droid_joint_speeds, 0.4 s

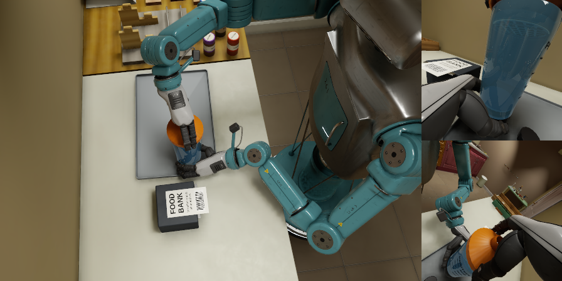R joints 99 5 -70 53 107 -83 -52, 558 34 222, 0 0 -100, -17 99 0, 89, tips 15 -3 124, 21 102 125, 4 101 125. L joints 35 22 -56 109 -19 -65 125, 556 34 30, 53 -62 -57, -77 -63 -3, 66, tips 16 -7 124, 22 -87 125, 5 -89 125. Torso joints 261. Base. Camera 563 512 1119, -7 -43 -90, -99 15 0

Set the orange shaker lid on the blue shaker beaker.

[-0.03, 0.05, -0.07, 0.06, 0.04, 0.07, -0.02, 0.23, 0.000, 0.000, 0.000, 0.000, 0.000, 0.000, 0.000, 0.000, 0.000, 0.00, 0.00, 0.00, 0.00, 0.00, 0.00, 0.00, 0.46, -0.004, 0.000, 0.000, 0.000, 0.000, 0.000, -0.001, 0.000, -0.003, 0.001, 0.000, 0.000, 0.000]
